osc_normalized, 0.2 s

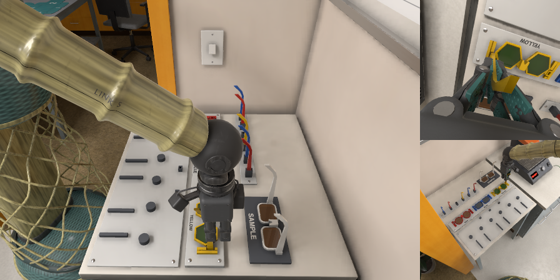R 892 -238 72, 3 0 -100, -33 94 -1, 4. Base. Camera 990 -554 592, -26 72 -64, 94 34 0

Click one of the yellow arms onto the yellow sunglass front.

[0.002, -0.002, -0.017, 0.000, 0.000, 0.000, 0.59, 0.000, 0.000, 0.000]
